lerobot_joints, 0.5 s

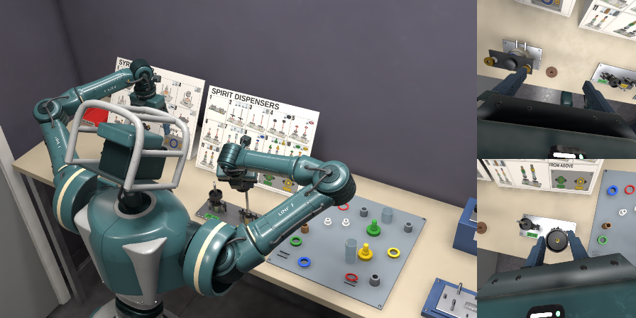R joints 119 36 -101 131 -97 71 76, 393 -60 1086, 46 19 -87, 38 -93 0, 43. L joints 122 57 -108 92 -73 99 -147, 467 333 1121, 0 0 -100, 0 -100 0, 110. Torso joints 410. Base. Camera -631 -781 2175, 64 45 -62, 53 -85 -7
{"right_j1.pos": 118.7, "right_j2.pos": 36.1, "right_j3.pos": -100.6, "right_j4.pos": 130.7, "right_j5.pos": -97.4, "right_j6.pos": 71.2, "right_j7.pos": 75.7, "right_grip.pos": 39, "left_j1.pos": 121.8, "left_j2.pos": 57.2, "left_j3.pos": -107.6, "left_j4.pos": 91.8, "left_j5.pos": -73.0, "left_j6.pos": 98.9, "left_j7.pos": -146.6, "left_grip.pos": 100, "t1.pos": 410.0, "forward.pos": 0.0, "left.pos": 0.0, "turn_left.pos": 0.0}

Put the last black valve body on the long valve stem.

{"right_j1.pos": 117.2, "right_j2.pos": 34.4, "right_j3.pos": -101.0, "right_j4.pos": 126.1, "right_j5.pos": -97.6, "right_j6.pos": 70.6, "right_j7.pos": 72.7, "right_grip.pos": 36, "left_j1.pos": 121.8, "left_j2.pos": 57.3, "left_j3.pos": -107.6, "left_j4.pos": 91.9, "left_j5.pos": -72.9, "left_j6.pos": 98.9, "left_j7.pos": -146.6, "left_grip.pos": 100, "t1.pos": 410.0, "forward.pos": 0.0, "left.pos": 0.0, "turn_left.pos": 0.0}
